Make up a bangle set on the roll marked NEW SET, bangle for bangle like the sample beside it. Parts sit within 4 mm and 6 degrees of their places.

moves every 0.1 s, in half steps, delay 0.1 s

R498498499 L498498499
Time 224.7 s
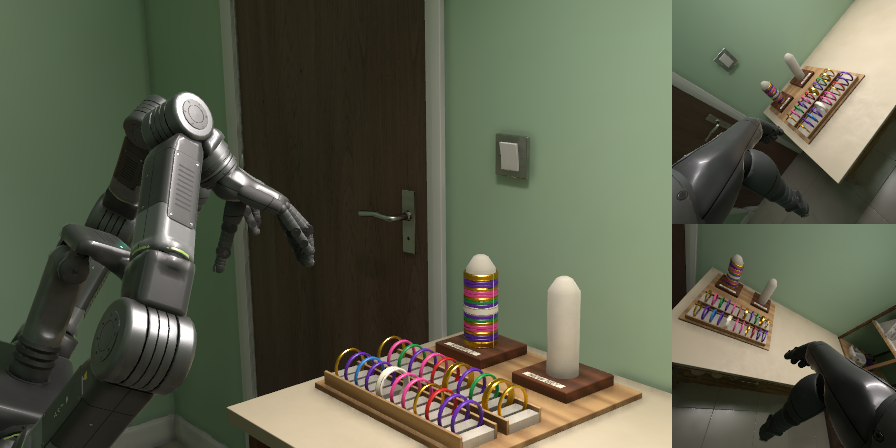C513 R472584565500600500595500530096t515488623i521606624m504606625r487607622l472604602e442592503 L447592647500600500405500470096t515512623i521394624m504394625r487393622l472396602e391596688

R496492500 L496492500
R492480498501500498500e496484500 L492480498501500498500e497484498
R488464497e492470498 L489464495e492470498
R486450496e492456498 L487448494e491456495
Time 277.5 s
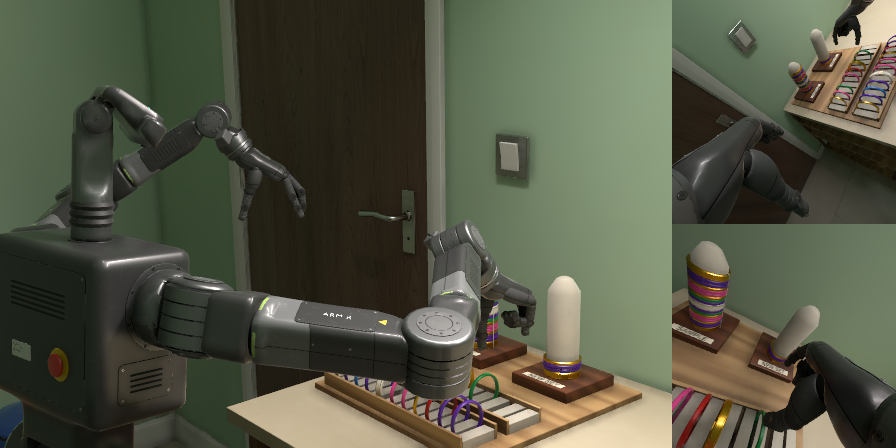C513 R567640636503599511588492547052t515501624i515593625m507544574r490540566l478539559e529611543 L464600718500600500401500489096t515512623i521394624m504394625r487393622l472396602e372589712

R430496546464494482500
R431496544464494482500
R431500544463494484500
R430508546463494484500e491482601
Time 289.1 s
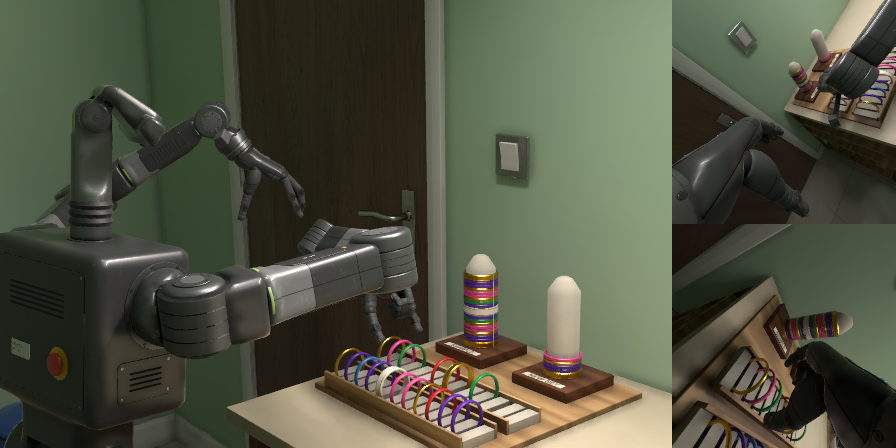C513 R525650673532584456581500558051t515501624i515592626m507543574r490540566l478539560e516596605 L464600718500600500401500489096t515512623i521394624m504394625r487393622l472396602e372589712

hold
hold
hold
R500498496
R500512496
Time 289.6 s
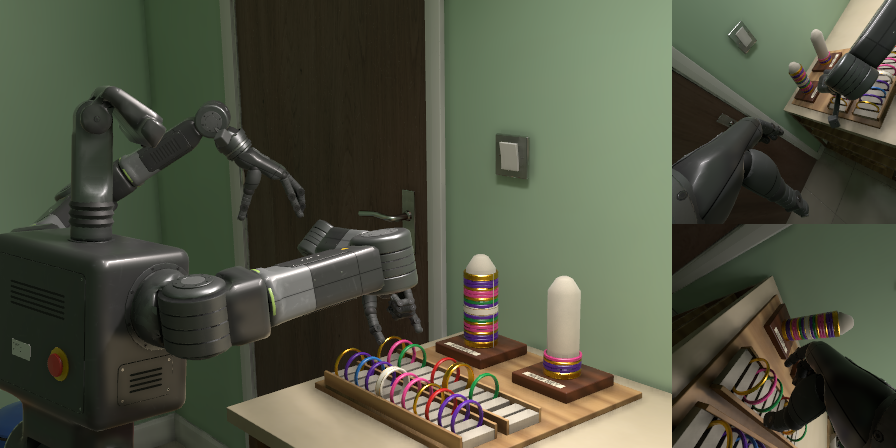C513 R525650673532584456581500559051t515501624i515592626m507543574r490540566l478539560e516596605 L464600718501600500401500489096t515512623i521394624m504394625r487393622l472396602e372589712

R500534496
R499546497t500505500i500495500
R501544498t500511500i500490500
R501530498t500512500i500489500
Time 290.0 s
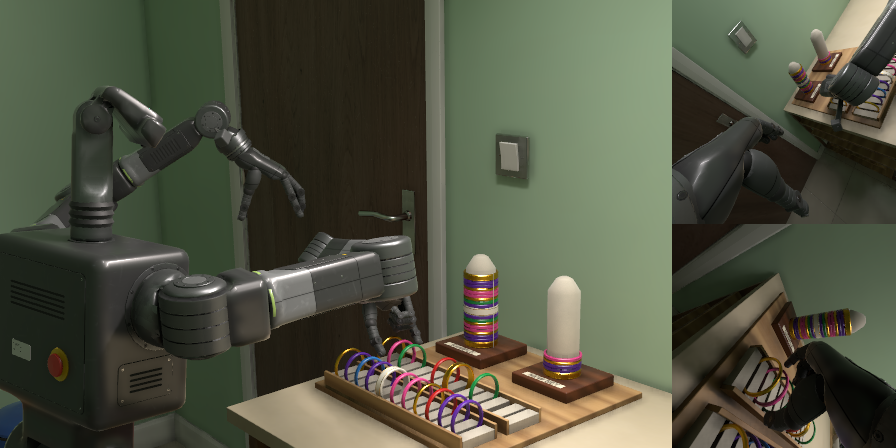C513 R525657672532584456581500558047t515504624i515589626m507543574r490540566l478539560e516599605 L464600718500600500401500489096t515512623i521394624m504394625r487393622l472396602e372589712

R499516497t500503500i500498500
R497508497t502506500i501494500m500500498r500500498l500500498
R499506497t503511500i502490500m500500497r500500497l501500497
Ri501489500m500500497r500500497
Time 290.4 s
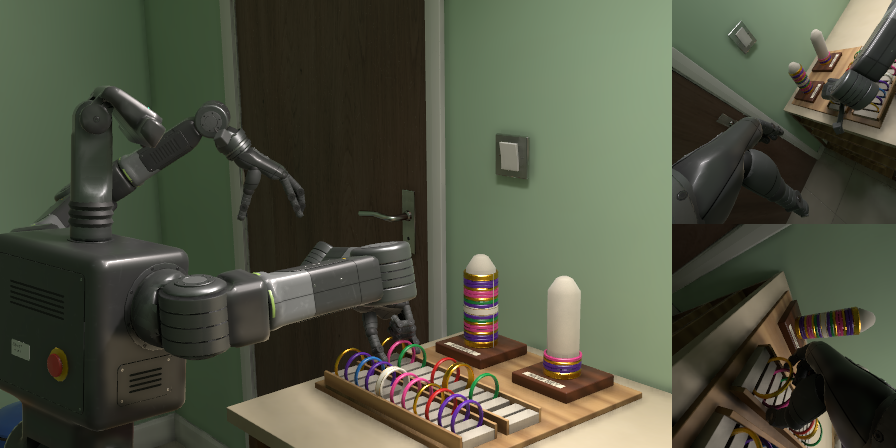C513 R525660672532584456581500558042t515508624i515586625m507543573r490540565l478539558e515602606 L464600718501600500401500489096t515512623i521394624m504394625r487393622l472396602e372589712

Rt501513500i501488500m500500497r500500497l501501497
Rm500500497r500500497
R499496497m500500497r500500497l500500498
R499480497m500500497r500500497l500500498
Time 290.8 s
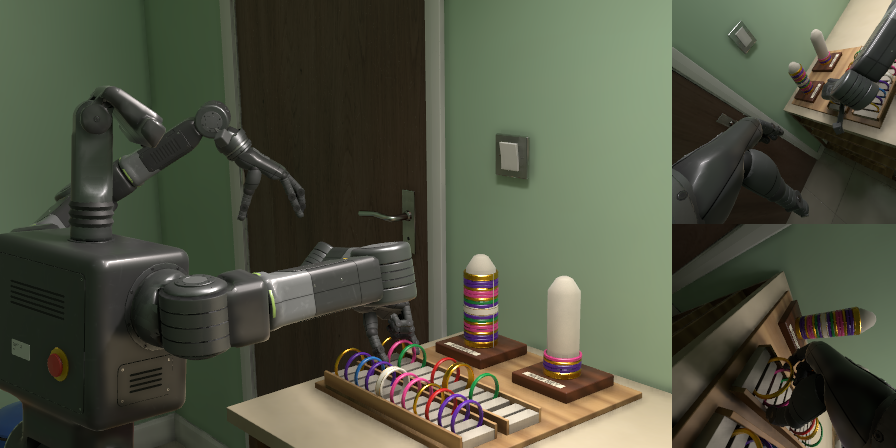C513 R525660672532584456581500559040t515509625i515585626m507543569r490540561l479540555e515602606 L464600718500600500401500489096t515512623i521394624m504394625r487393622l472396602e372589712

R501460498502500501500
R502434496509502504500t501511499m500500497r500501497l500501498
R505420493518504508500
R514410489528508512500m500500497l500501498
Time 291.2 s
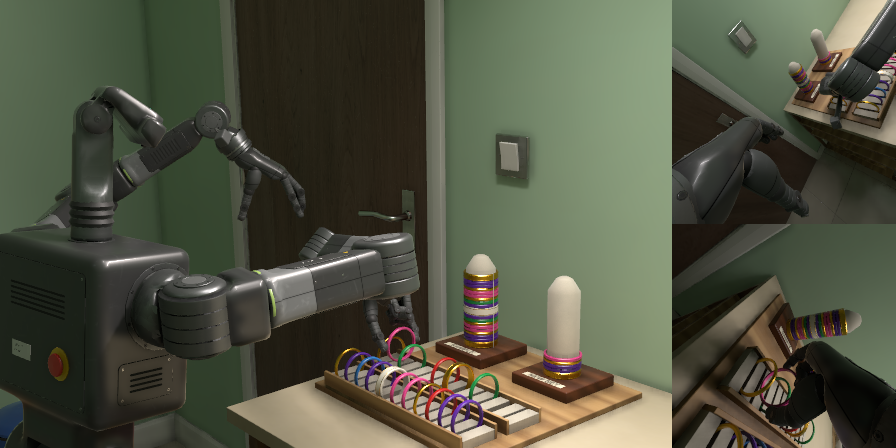C513 R525651673530586459582499558040t515509625i515585626m507543566r490540558l478541553e516598605 L464600718500600500401500489096t515512623i521394624m504394625r487393622l472396602e372589712

R526410485532508516500
R546416481534508517500m500501498r500501499
R561428476534508517500
R571438472534510517500
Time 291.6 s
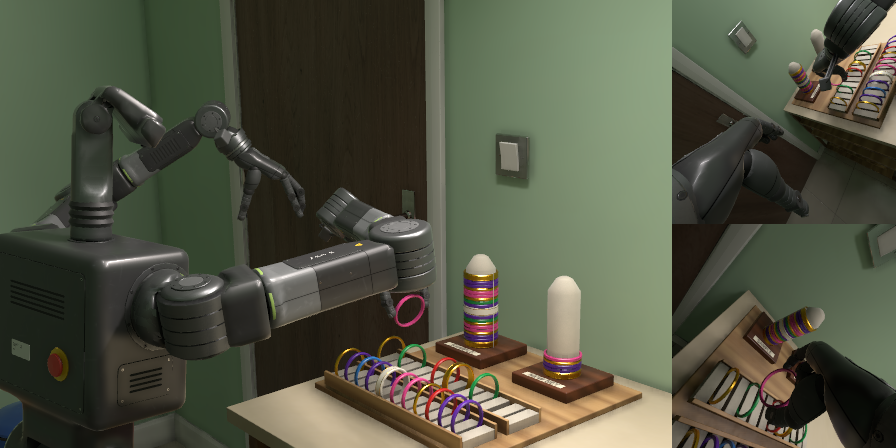C513 R531635671518596478585496553042t515508624i515585626m507544563r490541556l478541551e522591593 L464600718501600500401500489096t515512623i521394624m504394625r487393622l472396602e372589712

R576446472532510516500m500501500r499502499
R580454472533508514500
R584458471535508515500
R585462469535508515500
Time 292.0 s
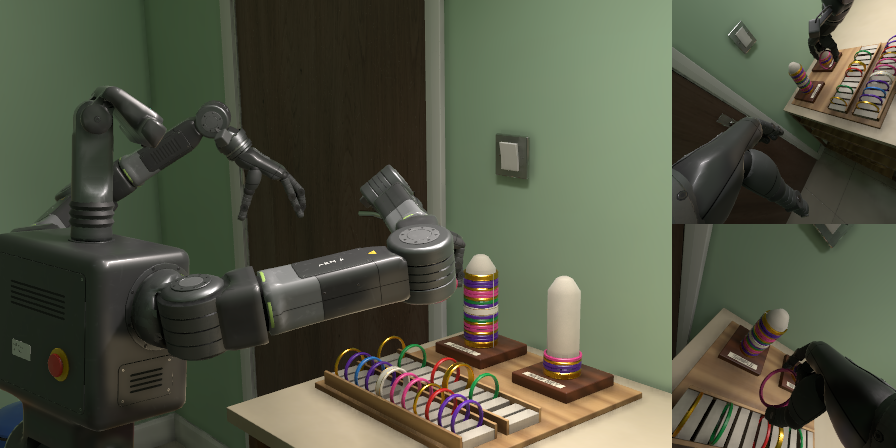C513 R547625666506600500588494546042t516508624i515585626m507545563r490543556l478542551e528591578 L464600718500600500401500489096t515512623i521394624m504394625r487393622l472396602e372589712

R585462469535510515500
R583464469535508515500
R583468469535508515500
R588472468535508515500
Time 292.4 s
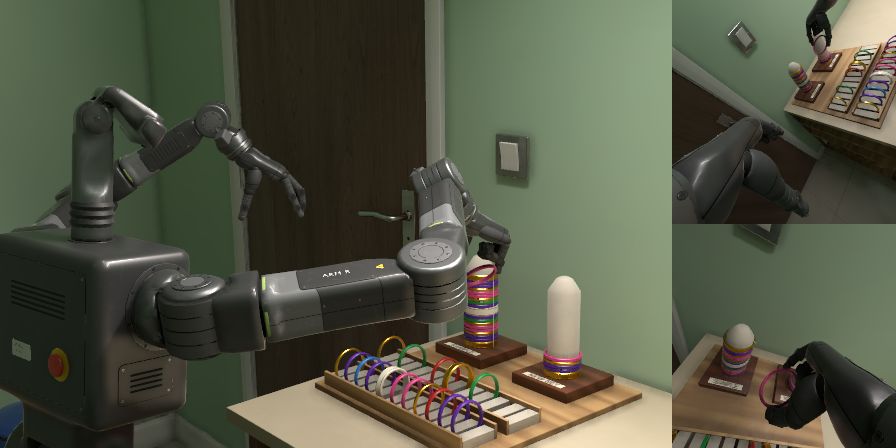C513 R564617661495597524592495540042t516508624i515585626m507545563r489543556l478542551e530593566 L464600718500600500401500489096t515512623i521394624m504394625r487393622l472396602e372589712

R587478470535508515500
R590484469535510515500
R584490471533510514500
R580498472531508514500
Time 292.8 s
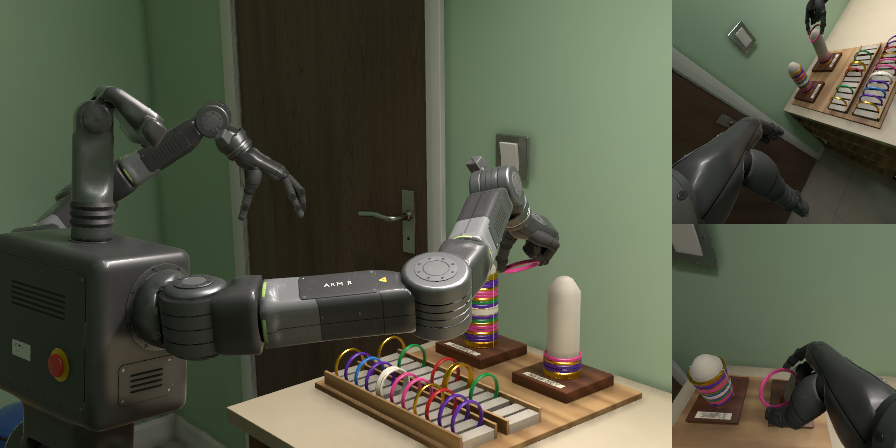C513 R582613657487587547594497533042t516508624i515585626m507545563r489543556l478542551e531597559 L464600717500600500401500489096t515512623i521394624m504394625r487393622l472396602e372589712

R572502475528508512500
R556504481522506510500
R541506487517504507500
R521502492
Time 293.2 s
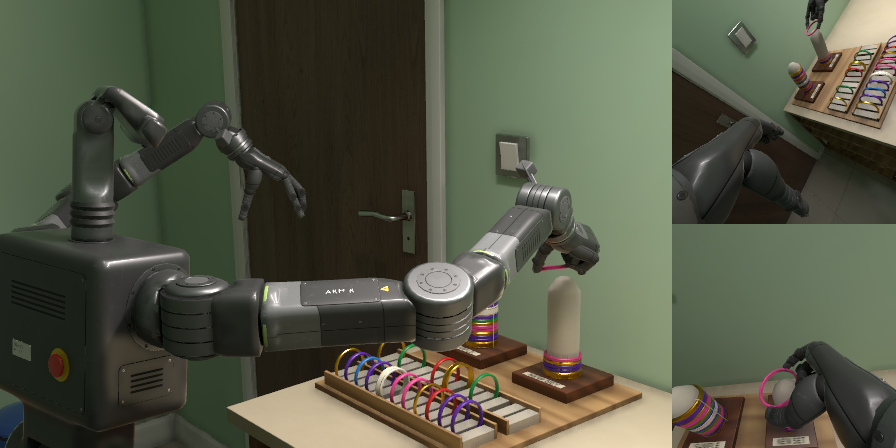C513 R596614653482576562596500528042t516508624i515585626m507545563r489543556l478542551e531600558 L464600717500600500401500489096t515512623i521394624m504394625r487393622l472396602e372589712

R506500496504502502500
hold
R496496500
hold
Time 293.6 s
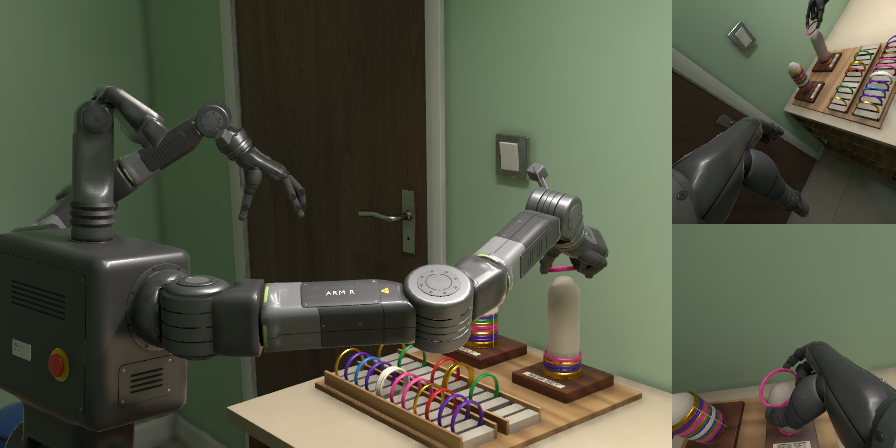C513 R598614652481574564596500527042t516508624i515585626m507545563r489543556l478542551e531601559 L464600717500600500401500489096t515512623i521394624m504394625r487393622l472396602e372589712

R496506498501500498500
R496520498504498495500
R497534497504498495500
R499536497505500498500
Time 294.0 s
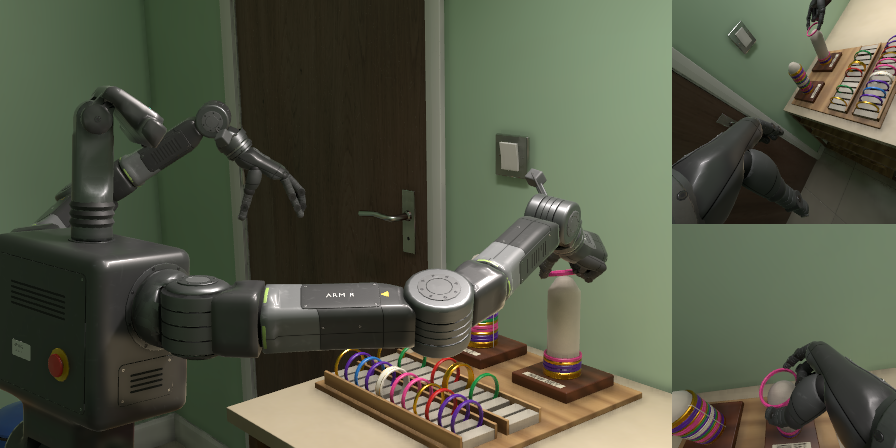C513 R598617652482574565596498528042t516508624i515585626m507545563r489543556l478542551e531602557 L464600718500600500401500489096t515512623i521394624m504394625r487393622l472396602e372589712

R499530497512500503500
R499524493522500505500
R498520490529500508500
R498520490534500508500
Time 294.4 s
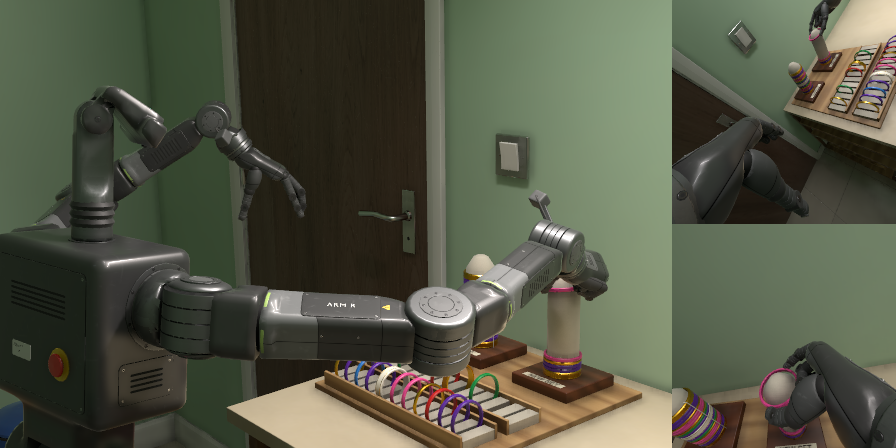C513 R598624652481566573596497528042t516508624i515585626m507545563r489543556l478542551e531608554 L464600718500600500401500489096t515512623i521394624m504394625r487393622l472396602e372589712

R499528493527500507500
R499540497
R497552501
R497566501
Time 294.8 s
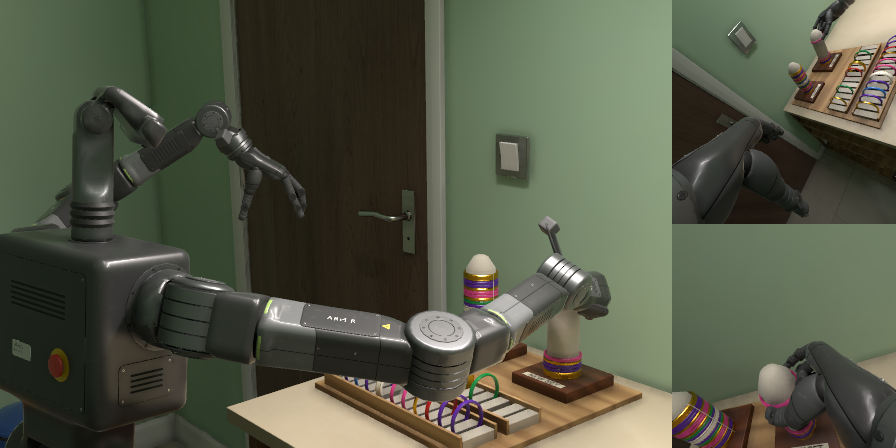C513 R598630651478553582596498527042t516508624i515585626m507545563r489543556l478542551e530615550 L464600717500600500401500489096t515512623i521394624m504394625r487393622l472396602e372589712

R497574501
R497576501
R496566500
R496552498
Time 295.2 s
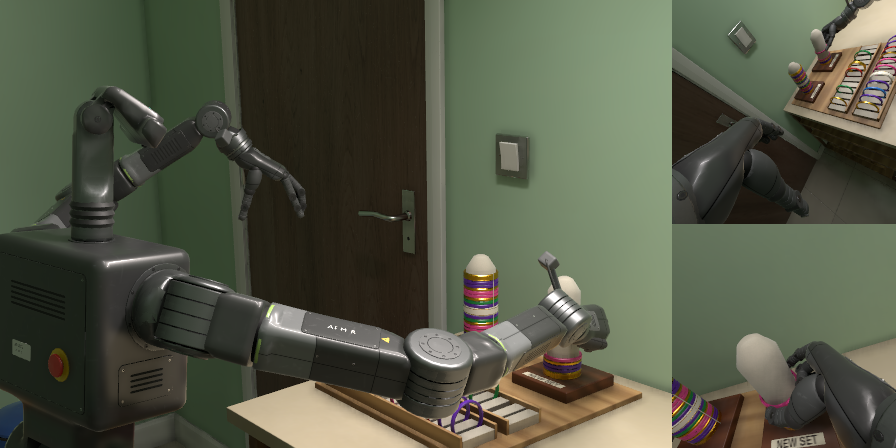C513 R598646651478554581596498527042t516508624i515585626m507545563r489543556l478542551e528621551 L464600717500600500401500489096t515512623i521394624m504394625r487393622l472396602e372589712

R496536500t500506500i500494500
R497520501t501500500i500499500
R498510499t500499500i500501500
Rt500499500i500502500
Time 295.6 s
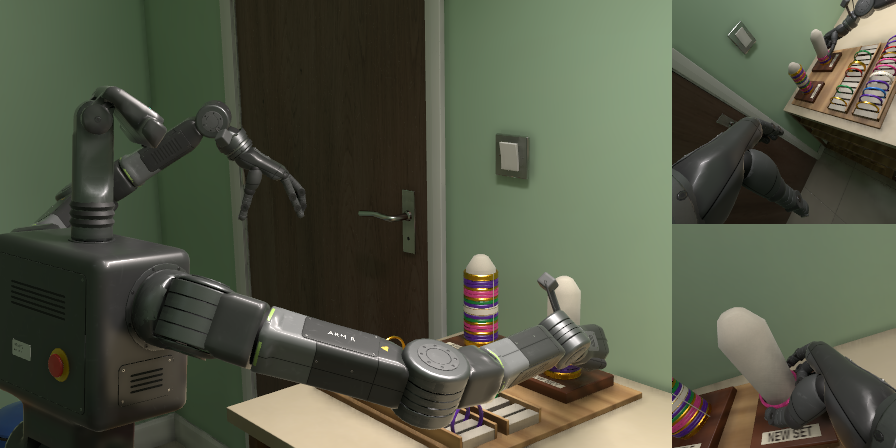C513 R598653651478554582596498527044t516507624i515586626m507545563r489543556l478542551e527626552 L464600717500600500401500489096t515512623i521394624m504394625r487393622l472396602e372589712

Rt500498500i500502500
Rt500497500i500503500
Rt500496500i500503500m500500501
Rt499496500m500499505r500499502l500499501
R497494497i500502500m500498507r500498506l501498505
R502488481496500498500m500498508r500499504l500499504
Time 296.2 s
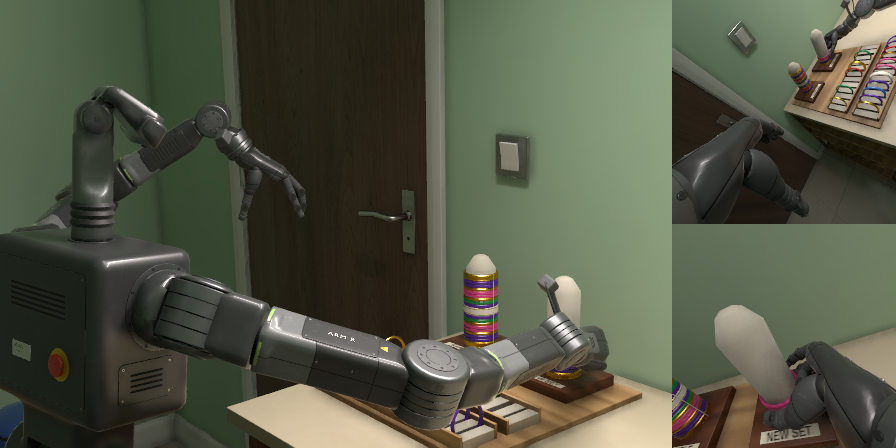C513 R598653651478554581596498527050t516502624i515591626m507545564r490543556l478541551e527626552 L464600717500600500401500489096t515512623i521394624m504394625r487393622l472396602e372589712

R507480464491498496500m500500506r500499506l500499503
R508470447481496489500r500499505l501498503
R500466439470494485500m500501502l501499503
R483464438464494482500
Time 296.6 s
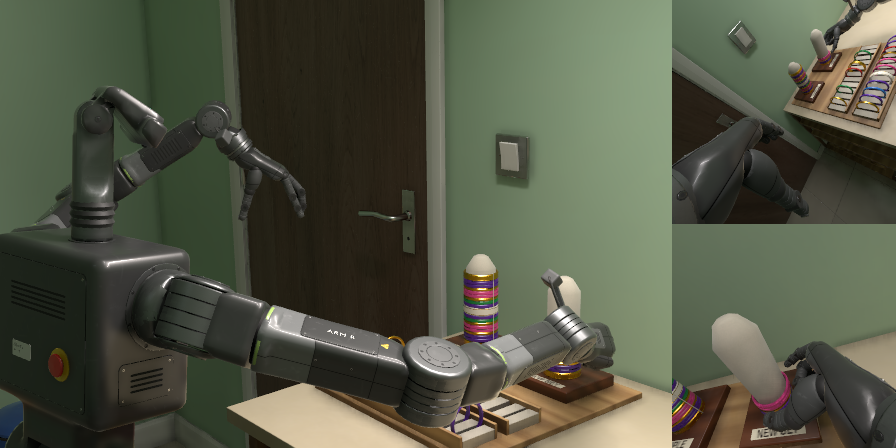C513 R600651645479560577596496529051t515501624i515592626m507544573r490541563l478539556e528623548 L464600717500600500401500489096t515512623i521394624m504394625r487393622l472396602e372589712

R465466445463494484500r500500501l500500501
R450468454463494484500l500500501
R440470463465492485500
R432476471465492485500l501501501
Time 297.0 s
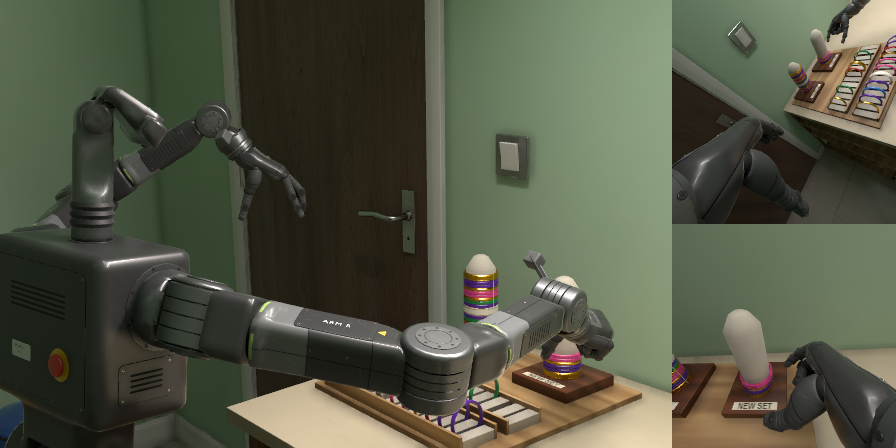C513 R595645632485579559594493534052t515501624i515592626m507544574r490540565l478538559e527613536 L464600717500600500401500489096t515512623i521394624m504394625r487393622l472396602e372589712

R428478475463492484500
R427482482463494484500
R426484485463494484500
R422488490463492484500
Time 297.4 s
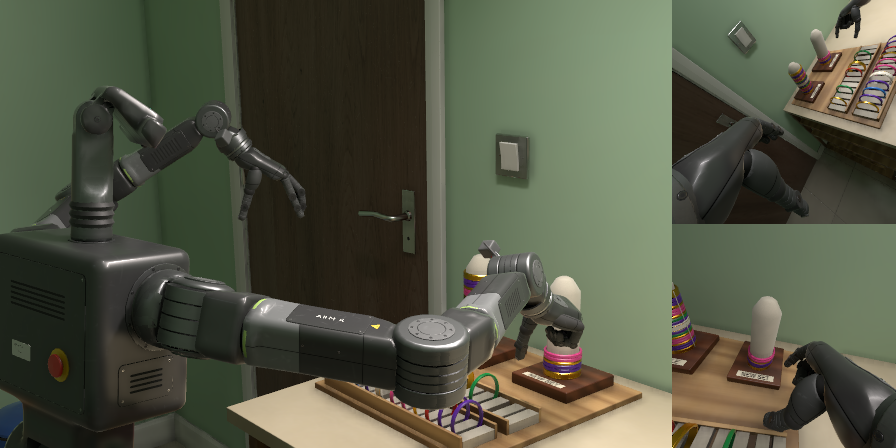C513 R582641626493593537591491540052t515501624i515592626m507544574r490540566l479539559e526608528 L464600717500600500401500489096t515512623i521394624m504394625r487393622l472396602e372589712

R423490493464492487500
R419492495464492487500
R418492497463494484500
R418494497463494484500
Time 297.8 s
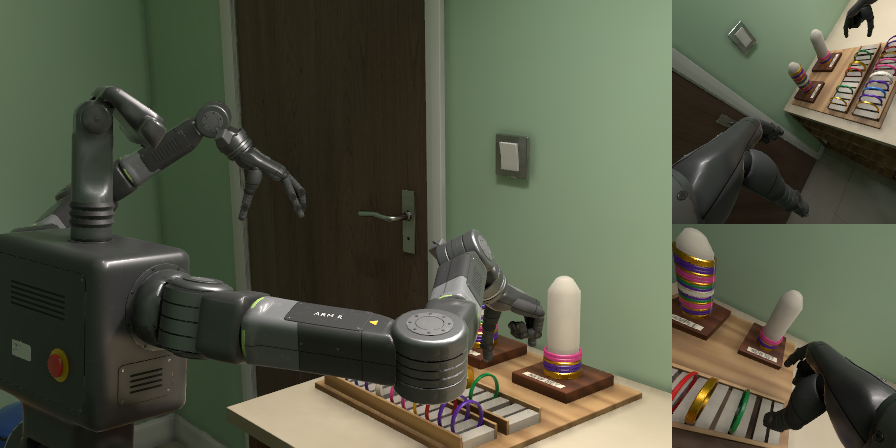C513 R567640623503599513588492546052t515501624i515592626m507544574r490540566l479539559e526606528 L464600717500600500401500489096t515512623i521394624m504394625r487393622l472396602e372589712

R419496500463492486500
R418498499463492486500
R418500499463492486500e515492555
R418506497463494484500
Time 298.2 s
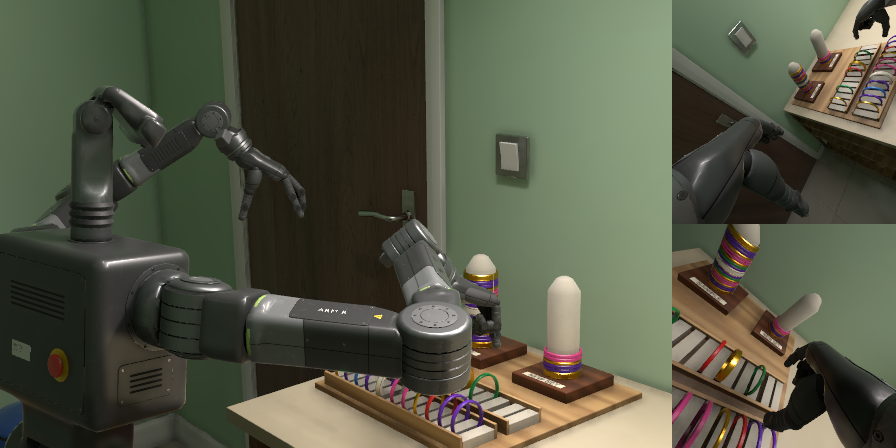C513 R552639621515598489585493552052t515501624i515592626m507544574r490540566l479539559e528606535 L464600717500600500401500489096t515512623i521394624m504394625r487393622l472396602e372589712

R421514496461494483500
R431530498463494486500
R445544500466494487500e508498567
R465546500475494491500e504488550
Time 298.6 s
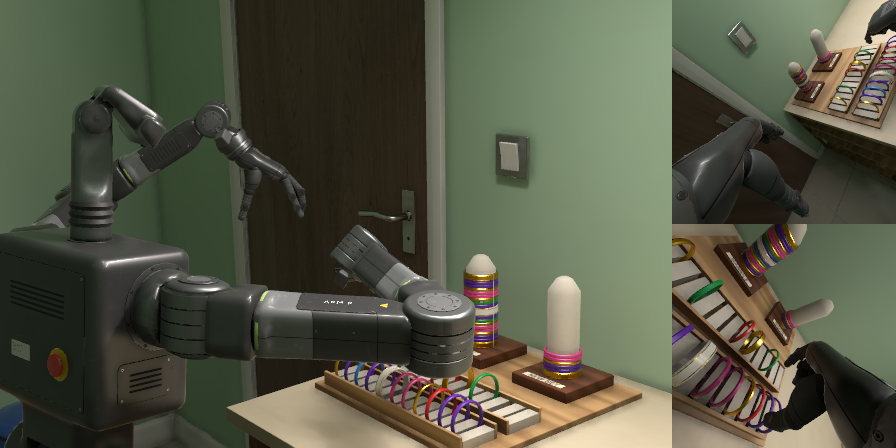C513 R537642619527590466583497556052t515501624i515592626m507544574r490540566l479539559e530606547 L464600718500600500401500489096t515512623i521394624m504394625r487393622l472396602e372589712

R483536499485496494500e502484529
R494522499
R498506499497500501500
hold
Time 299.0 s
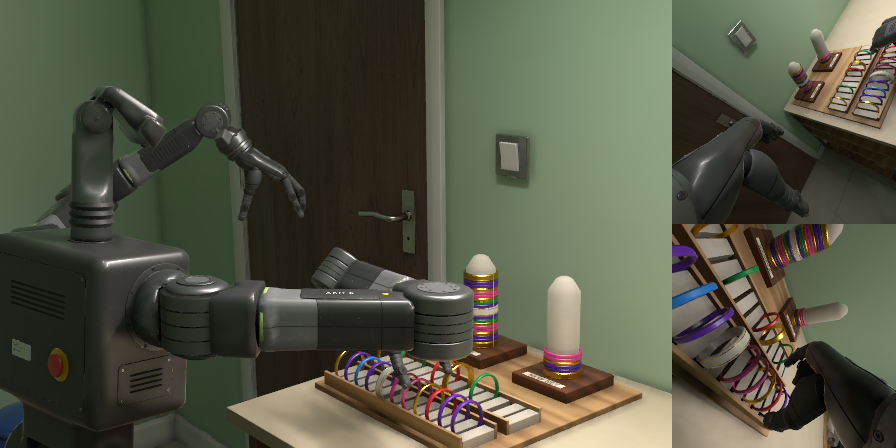C513 R533650619532584456581499559052t515501624i515592626m507544574r490540566l479539559e531604554 L464600718500600500401500489096t515512623i521394624m504394625r487393622l472396602e372589712

hold
hold
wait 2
R501498498
hold
